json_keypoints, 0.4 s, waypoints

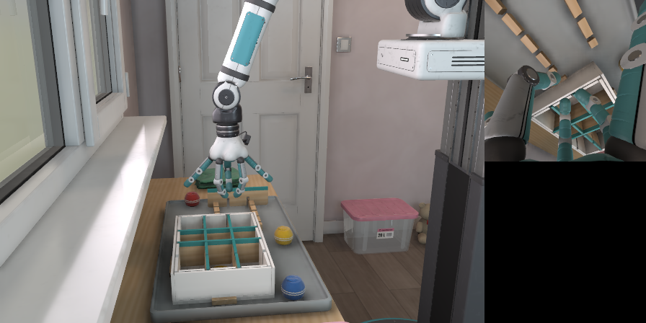R 570 45 858, -2 1 -100, -13 99 1, 33, tips 0 -24 146, 112 -36 130, 15 19 146, -15 20 146, -113 -36 129. Base. Camera 513 1178 1256, 2 -96 -27, -100 -2 -1
{"arm": {"points": [572.5, 44.0, 977.5, 573.3, 19.0, 857.2, 566.3, 71.2, 857.8], "thumb": [0.0, -24.5, 146.3], "index": [112.3, -36.4, 129.7], "middle": [14.5, 19.2, 146.4], "ring": [-14.6, 19.7, 146.1], "little": [-112.8, -36.3, 129.4]}, "base": [0.0, 0.0, 0.000]}

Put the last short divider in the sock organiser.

{"arm": {"points": [558.4, -120.2, 973.2, 560.7, -146.3, 853.1, 554.1, -94.0, 853.2], "thumb": [0.0, -24.3, 146.3], "index": [113.4, -36.7, 129.0], "middle": [14.5, 19.3, 146.5], "ring": [-15.4, 20.2, 146.4], "little": [-112.7, -36.2, 129.5]}, "base": [-0.1, 0.0, 0.000]}
